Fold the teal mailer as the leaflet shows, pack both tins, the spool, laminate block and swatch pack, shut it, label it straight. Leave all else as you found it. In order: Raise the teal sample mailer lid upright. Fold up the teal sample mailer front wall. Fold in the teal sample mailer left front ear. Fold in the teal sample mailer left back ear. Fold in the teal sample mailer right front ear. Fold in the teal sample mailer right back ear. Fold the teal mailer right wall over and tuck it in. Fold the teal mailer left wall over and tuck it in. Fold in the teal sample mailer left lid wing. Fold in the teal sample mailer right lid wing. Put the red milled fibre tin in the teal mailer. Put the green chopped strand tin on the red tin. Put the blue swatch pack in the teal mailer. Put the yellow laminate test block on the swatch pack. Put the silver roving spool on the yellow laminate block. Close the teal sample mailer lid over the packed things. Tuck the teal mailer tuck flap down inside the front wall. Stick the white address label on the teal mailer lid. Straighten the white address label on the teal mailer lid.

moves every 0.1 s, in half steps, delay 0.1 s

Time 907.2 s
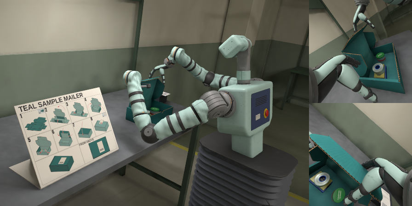C519 R518609674494599487417503555081t513489603i518590604m503589605e601599695 L495626629522595523512521403081t513511603i518412605m503410606e515638552

R529512485513500516500 L518508491
R531512485510500516500 L518510491i500498499
R531510482502498504500i499500500 L516514490
R531506482495498490500 L516516490
R527508484493500489500 L515516489
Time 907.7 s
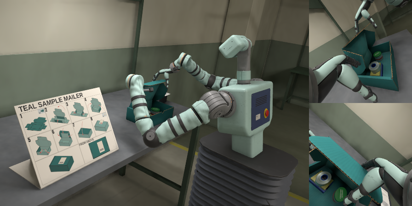C519 R525612670488599492416494555081t513489603i518589604m503590606e606604698 L499630627522595523512521403081t513511603i517414605m503410606e519642548

R523508485495500493500 L512514492
R515504492 L508506496
R507500498 L506500500
R504498501498500499500
Rm500499500 Li501496499
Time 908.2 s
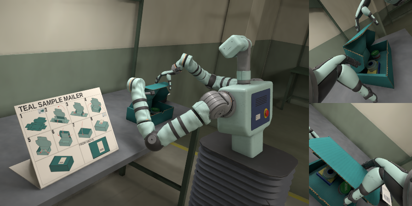C519 R528613668491599490416498555081t513489603i518589604m503590605e606603699 L500633626522595523512521403081t513511603i517415605m503410606e520644547

R504498498 L500494497499500502500e498500509
R512504492498504499500 L479488482492500504500i500496499e484482500
R520508486498506499500 L452486470484498507500e471460491
R520510486 L426502476478498507500e468456504
R519510487500502497500 L413520492478498507500e471462528
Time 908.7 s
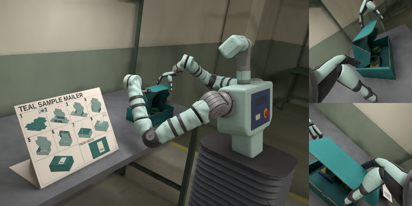C519 R531615665491599489418498557081t513489603i518589604m503591605e607604700 L490632621518597513512511401081t513511603i518410604m503410606e515638546

R515510492m500498500 L427524509484500507500e482476540
R511506493498500499500 L446522520489500507500
R510506495 L457520523492498506500
R512506495 L461524527493498505500
R512508495e501516498 L467538551
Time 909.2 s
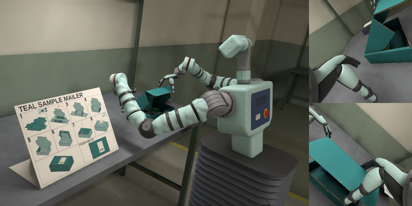C519 R533618663492599489418499557081t513489603i518589604m504590605e608604700 L473640625515599502512500401081t513511603i518410604m503410606e512632556

R511510493m500498501 L483550575
R510506495 L521546583
R507502498 L553534579
L566522567e530528542
L560512553e527524533
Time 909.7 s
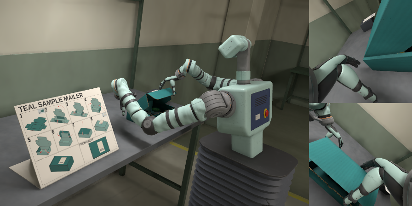C519 R535620663492599489418499557081t513489603i518589604m504590605e608606700 L479651645514599501512500401081t513511603i518410604m503410606e517637571

R504498498 L537504531
Ri501501499 L513500509
hold
hold
Ri500502499
hold
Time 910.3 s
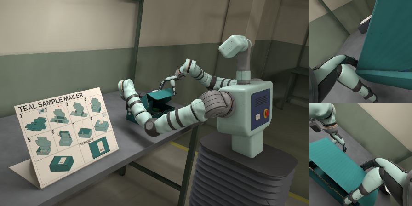C519 R535620663492599489418500557081t513489603i518588605m504590605e608606700 L483652649514599502512500401081t513511603i518410604m503410606e519639573

R505498497498502499500t500509501i499500500m500499500 L513496503500502500500
R508498494500504500500t500512503i500495502m500497501 L529498509500504500500
R505502497502504501500m500497500 L532498509500504500500
R497510503502502504500t500507501i500495501m500497500 L517496504
R497516503506500508500
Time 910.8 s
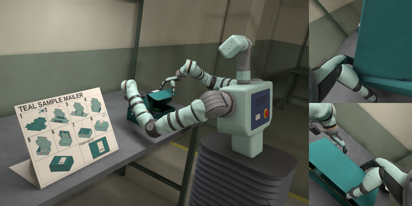C519 R535621662490599490420498559072t513500606i518584606m504587605e608607700 L488652651514599502510500400081t513511603i517410604m503410606e520640573

R505518497510500513500m500499500 Li501501500
R512518492511500515500t500503500i500497501m500498500
R513518490511500515500
R513522490513500519500
R515526492516500521500i500497500m500498500
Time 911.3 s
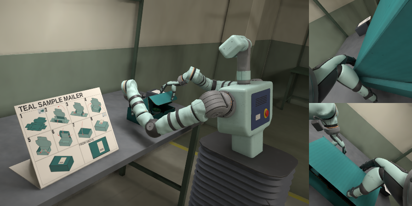C519 R536626661476597500421480558069t513503606i518583606m504585605e612614700 L488652651514599501510500400081t513511603i518411604m503410606e520640573

R512526492516500521500i500497500
R507522495514500520500t499503500
R504518498513500519500i500497500
R503516500514500517500m500499500
R497516503511500515500t500503500i500497500
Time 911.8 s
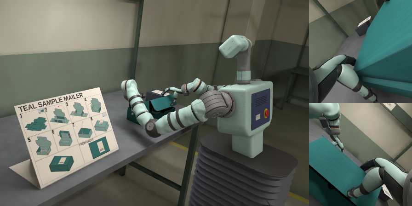C519 R537632660458590514427458554066t513504605i518580606m504583605e616622700 L488652651514599502510500400081t513511603i518411604m503410606e520640573

R489516509508500512500m500498500
R480514517502500501500t500504500
R471508522493500489500i500497500
R471502522487500484500
R477498517486500483500t500505500m500499500
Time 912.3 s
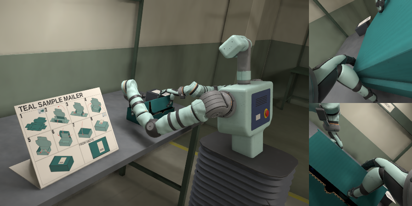C519 R531635665461591512426461555065t512503605i518579605m504582605e616620701 L488652651514599501510500400081t513511603i518411604m503410606e520640573

R483496514487500484500t501505500m500498500e489476504
R486498514489500485500e489476501
R487500512489500485500t501506500i499497501
R487500510490500487500t501504500i499498500
R493506505t501503500i500499500m499500500
